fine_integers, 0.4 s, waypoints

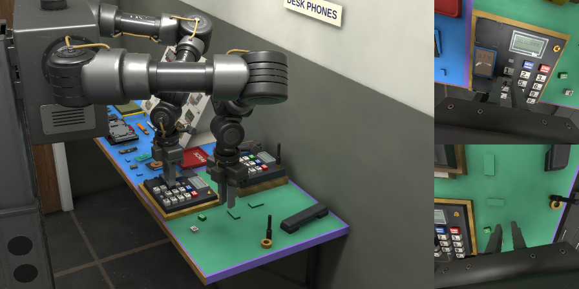R 419 -183 77, 0 0 -100, 46 -89 0, 20. L 305 1 61, 0 0 -100, 19 -98 0, 19. Base. Camera 27 -1367 881, 26 85 -45, 96 -30 0
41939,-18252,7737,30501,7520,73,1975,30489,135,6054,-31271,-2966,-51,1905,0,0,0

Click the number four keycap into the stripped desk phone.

41955,-18220,7737,30500,7515,68,1975,30520,175,4691,-31272,-2960,-46,0,-3,0,1
